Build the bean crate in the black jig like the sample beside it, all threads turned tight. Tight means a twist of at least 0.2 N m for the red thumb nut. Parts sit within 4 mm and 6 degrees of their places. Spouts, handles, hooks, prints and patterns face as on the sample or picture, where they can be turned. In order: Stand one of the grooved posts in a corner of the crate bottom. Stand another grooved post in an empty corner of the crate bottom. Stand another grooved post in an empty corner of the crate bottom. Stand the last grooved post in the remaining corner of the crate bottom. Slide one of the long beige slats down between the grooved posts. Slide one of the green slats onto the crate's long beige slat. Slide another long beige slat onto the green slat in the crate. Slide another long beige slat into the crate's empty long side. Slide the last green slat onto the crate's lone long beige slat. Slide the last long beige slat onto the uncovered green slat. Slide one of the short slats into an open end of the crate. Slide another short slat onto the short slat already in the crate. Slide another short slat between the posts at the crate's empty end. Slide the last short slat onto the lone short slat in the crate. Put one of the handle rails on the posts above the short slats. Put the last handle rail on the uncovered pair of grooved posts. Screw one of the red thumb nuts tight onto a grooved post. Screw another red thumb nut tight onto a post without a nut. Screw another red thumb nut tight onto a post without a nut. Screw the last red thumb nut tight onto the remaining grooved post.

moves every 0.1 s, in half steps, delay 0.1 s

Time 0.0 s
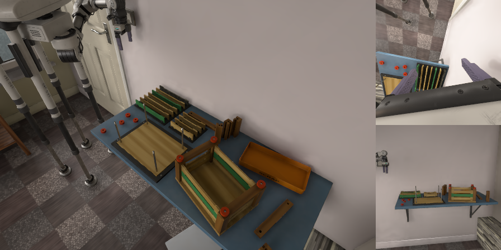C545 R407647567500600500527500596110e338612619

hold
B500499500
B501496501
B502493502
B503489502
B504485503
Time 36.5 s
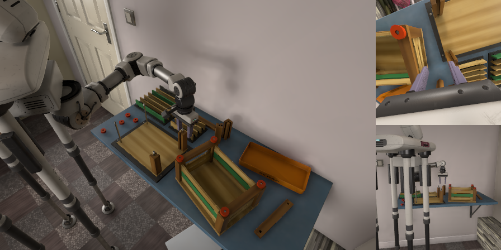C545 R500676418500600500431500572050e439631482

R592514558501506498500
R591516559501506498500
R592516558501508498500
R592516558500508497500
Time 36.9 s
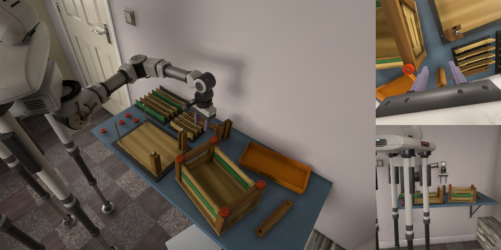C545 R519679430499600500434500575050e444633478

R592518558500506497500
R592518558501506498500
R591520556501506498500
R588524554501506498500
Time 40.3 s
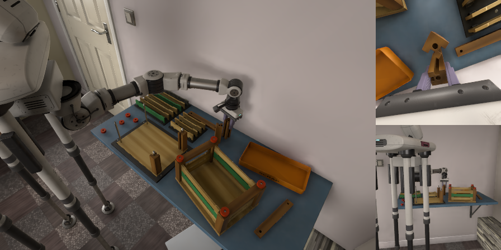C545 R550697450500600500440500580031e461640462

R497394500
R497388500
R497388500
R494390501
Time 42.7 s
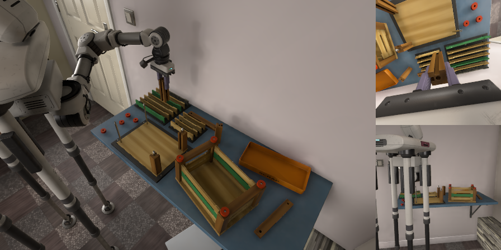C545 R465651467500600500427500568031e379615494

R394506522502496501500e378488472
R404510519500496500500e395508473
R433524512499498502500
R465534508
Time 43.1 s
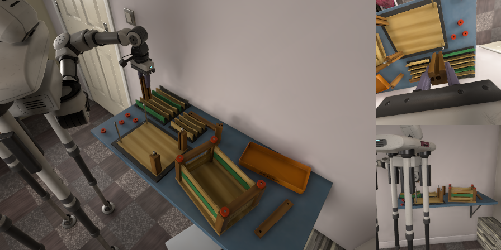C545 R444653471500600500424500565031e357616489

R487532503
R497522500
R500510500
hold
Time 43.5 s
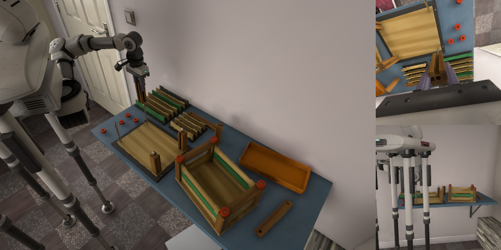C545 R441659471499600500425499566031e355619490

hold
hold
R503502500
R504506501
R504510501
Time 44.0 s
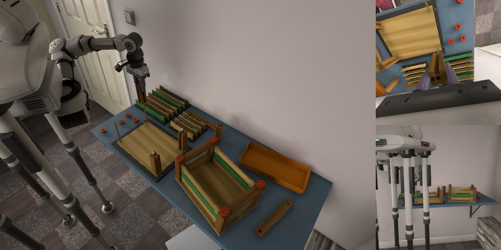C545 R441659471499600500425499566031e356619490

R504510501
R503510500
R500512500
R500512500
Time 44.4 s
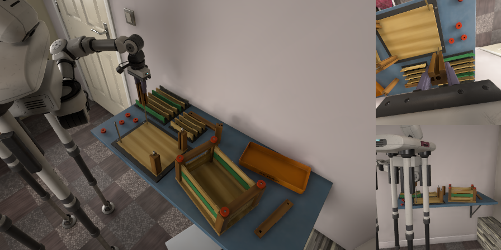C545 R442662471499600500425500566031e356620490

R498512499
R498510499
R498510499
R498510499
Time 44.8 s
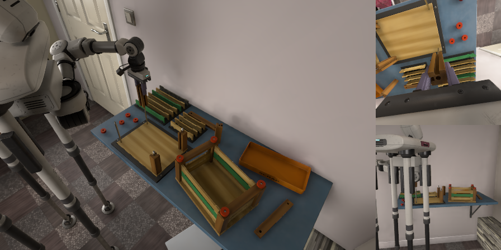C545 R442664471499600500425499566031e356622490

R501510498
R506506502
R505504504
R499504504
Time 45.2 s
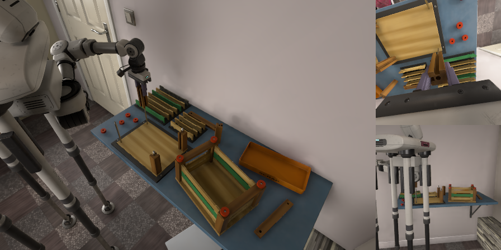C545 R442666471499600500425499566031e357622491

R496502502
R498504499
R501506498
hold
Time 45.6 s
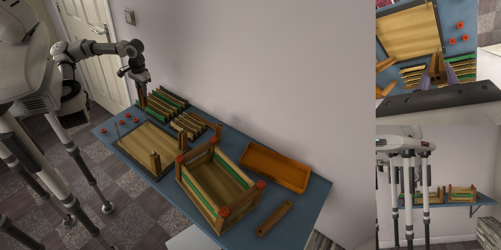C545 R442666471499600500425500566031e356623491

hold
hold
R500512500
R500528500
R500548500
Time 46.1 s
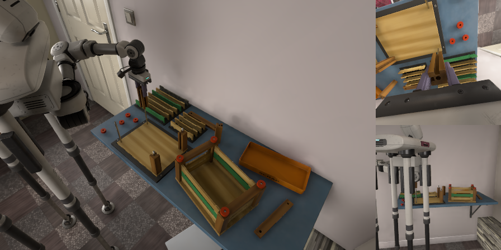C545 R442668471499600500425500566031e356624491

R500560500
R500568500
R500568500
R500568500
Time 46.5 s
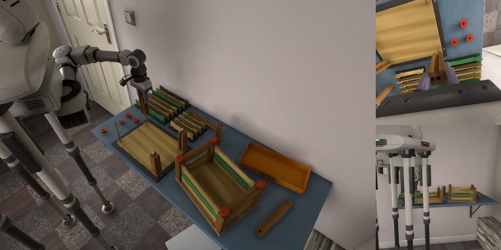C545 R442681471499600500425500566031e355631492

R500568500
R498562499
R498554499
R500538500
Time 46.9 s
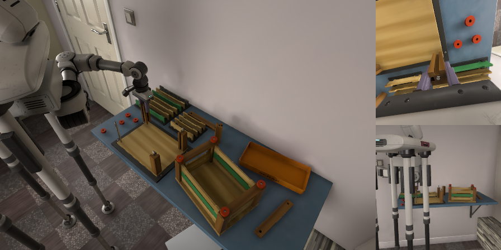C545 R442695471499600500425500566031e355638492

R500522500
R500508500
hold
hold
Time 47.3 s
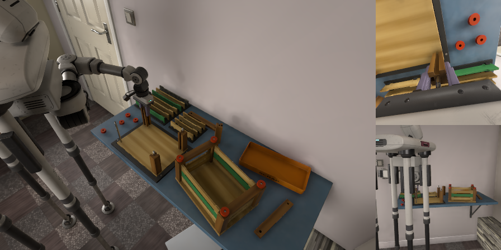C545 R442698471500600500425500566031e355639492

R500500500500500500500
hold
hold
hold
R500500500500500500513
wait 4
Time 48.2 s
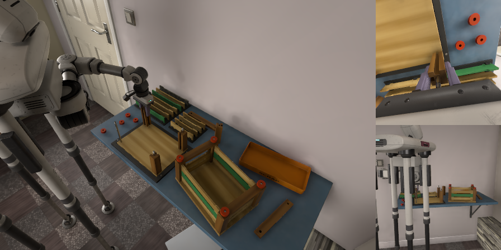C545 R442698471500600500425500566044e355639492

hold
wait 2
R500484500
R500464500
R499432502
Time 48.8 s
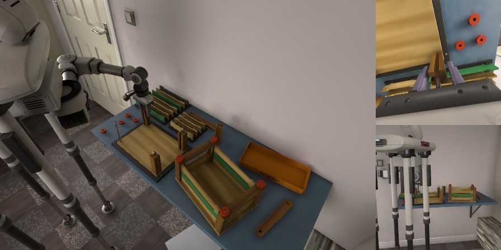C545 R442696471500600500425500566044e355637492

R502410501500500500506
R511414496
R525434492500498500500
R554466485499492502500
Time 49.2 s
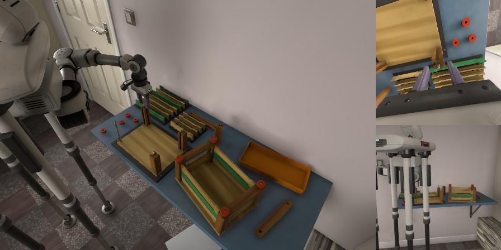C545 R443680471500600500425500566047e358628492

R581494476499488502500
R601510469500484500500
R608514467500480500500
R608514467501478498500
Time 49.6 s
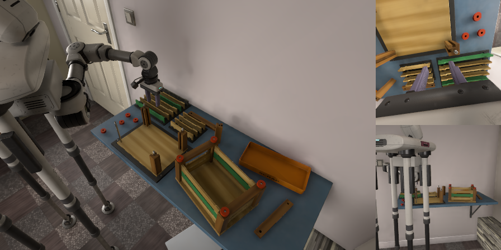C545 R461678466499600500418499558050e380624497

R608514467501478498500
R608516467500478497500
R610514466498480499500
R609514468500480500500
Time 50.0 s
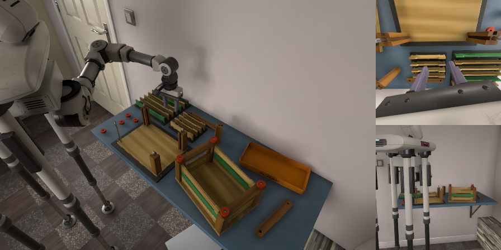C545 R483681459499600500410500544050e405624495

R609514468501480498500
R609514468501478498500
R609514468500478497500
R609516468500480497500
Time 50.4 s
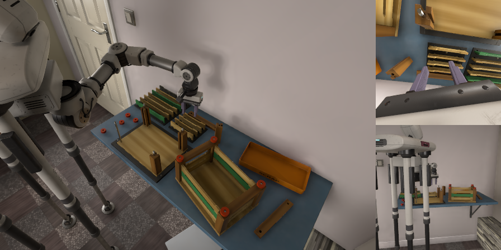C545 R506684452499600500405499530050e428625488

R609516468501480498500
R605514470501480498500
R599512470500484497500
R577510478500490497500
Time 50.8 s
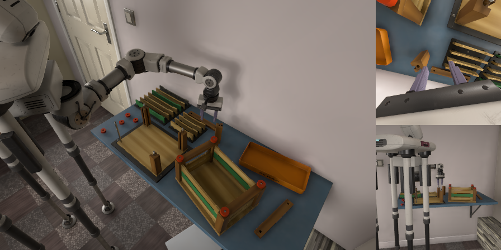C545 R529687445499600500401499516050e447628475

R553508486
R527504496
R508502499500500500500
hold
